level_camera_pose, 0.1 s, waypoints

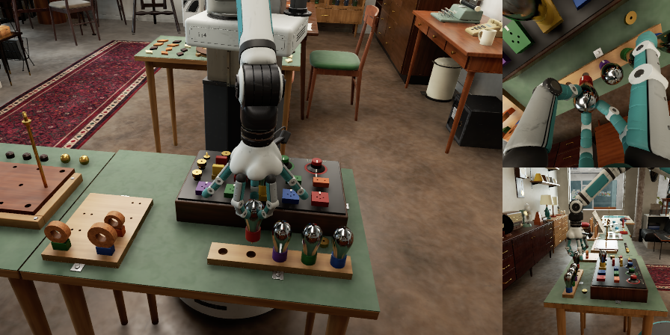R 20 482 634, 0 100 0, -1 0 -100, 35, tips 0 -25 145, 103 -33 138, 15 21 146, -15 21 146, -100 -32 140. Base. Camera 633, 2 53 85, 100 -3 0
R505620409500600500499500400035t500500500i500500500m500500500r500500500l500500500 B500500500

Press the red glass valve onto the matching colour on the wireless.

R513607414500600500499500400021t500529482i497501503m484478485r515479485l500499500
